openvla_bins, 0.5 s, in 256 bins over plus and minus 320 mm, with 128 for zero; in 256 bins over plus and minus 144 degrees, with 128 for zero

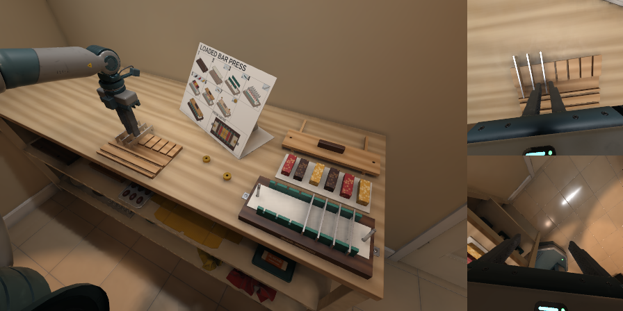R 578 206 409, 0 70 72, 22 70 -68, 128. L -372 -90 787, 0 70 71, 89 32 -32, 20. Base. Camera 563, 0 -70 -72

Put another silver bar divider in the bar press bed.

128 128 128 128 128 128 255 128 134 134 128 128 128 39 128 128 128
